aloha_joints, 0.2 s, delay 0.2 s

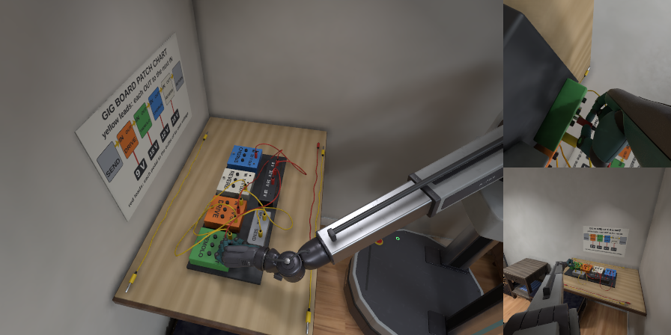R joints -42 71 265 -90 -44 23, 791 427 96, 71 -65 -28, 67 74 0, 0, tips 18 38 104, 20 59 104, 7 32 70, -8 29 64, -17 31 56. Torso joints 695. Base. Camera 548 820 902, 25 -64 -72, -94 -35 -1
[-0.727, 1.247, 0.265, -1.575, -0.777, 0.408, 0.00, 0.018, 0.038, 0.104, 0.020, 0.059, 0.104, 0.007, 0.032, 0.070, -0.008, 0.029, 0.064, -0.017, 0.031, 0.056, 0.695, 0.000, 0.000, 0.000]

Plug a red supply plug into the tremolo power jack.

[-0.727, 1.243, 0.267, -1.579, -0.776, 0.413, 0.00, 0.019, 0.045, 0.100, 0.020, 0.054, 0.102, 0.007, 0.033, 0.070, -0.008, 0.029, 0.063, -0.016, 0.031, 0.057, 0.695, 0.000, 0.000, 0.000]
